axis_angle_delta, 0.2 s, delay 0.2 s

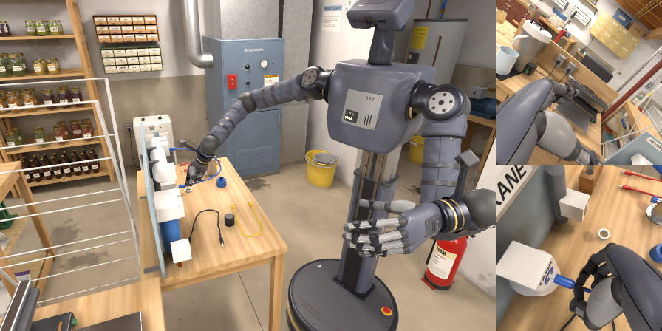R 518 -502 126, 53 13 -84, -34 -87 -35, 0, tips 18 38 107, 19 52 108, 6 46 62, -10 43 56, -22 42 51. L 576 265 425, 29 -93 -24, -96 -28 -9, 96, tips 15 12 123, 21 -106 124, 4 -106 125, -13 -107 122, -28 -104 102. Base. Camera 1037 471 766, -59 -67 -45, -75 67 -1

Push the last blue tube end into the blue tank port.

right position: 2.3 -0.6 0.3; rotation: 0.34 0.94 -0.06 1.8; gripper: 0.0; thumb: 0.3 2.3 -1.7; index: 0.5 -2.1 -1.7; middle: 0.0 0.0 0.0; ring: 0.0 0.0 0.0; little: 0.0 0.0 0.0
left position: -0.3 0.1 0.1; rotation: -0.33 -0.94 -0.03 0.2
base: 0.0 0.0 0.0
